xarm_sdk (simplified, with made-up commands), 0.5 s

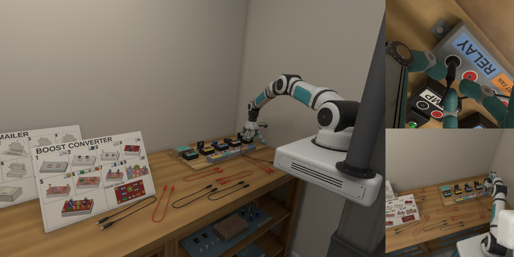R 695 -363 76, 6 -5 -100, 17 98 -4, 22, tips 0 -19 133, 113 -36 129, 11 15 133, -11 15 132, -113 -37 129. Base. Camera -198 864 570, 76 -59 -28, -60 -80 4
arm.set_servo_cartesian([694.8, -362.9, 75.5, -177.8, 3.8, 170.1])
arm.set_gripper_position(116)
arm.move_thumb(0.0, -18.7, 132.7)
arm.move_index(112.8, -36.5, 129.2)
arm.move_middle(11.3, 15.2, 132.9)
arm.move_ring(-10.5, 15.4, 132.4)
arm.move_little(-112.7, -36.8, 129.0)
base.move(0.0, 0.0, 0.0)

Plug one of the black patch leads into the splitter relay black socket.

arm.set_servo_cartesian([697.3, -362.3, 75.5, -177.8, 3.8, 170.1])
arm.set_gripper_position(23)
arm.move_thumb(0.0, -9.2, 132.7)
arm.move_index(113.2, -36.5, 129.0)
arm.move_middle(5.0, 8.0, 132.1)
arm.move_ring(-5.7, 8.1, 132.5)
arm.move_little(-112.3, -36.7, 129.4)
base.move(0.0, 0.1, 0.0)
